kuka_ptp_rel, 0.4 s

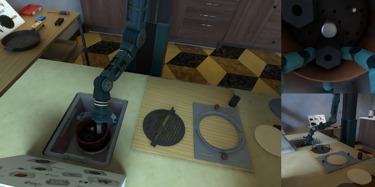R joints 13 0 72 24 -37 142, 415 -49 703, 0 0 -100, -99 -17 0, 47, tips 0 -29 153, 25 15 154, -32 18 153. Torso joints 755. Base. Camera 813 238 1465, -65 -18 -73, -32 95 5

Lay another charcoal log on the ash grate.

PTP_REL {A1 -0.28, A2 -3.12, A3 14.78, A4 -4.95, A5 -10.74, A6 6.74}
GRIP(58.7)
SET_thumb({thumb_x 0.0, thumb_y -6.7, thumb_z 0.2})
SET_index({index_x 5.9, index_y 3.6, index_z -0.8})
SET_middle({middle_x -2.0, middle_y 1.3, middle_z 0.0})
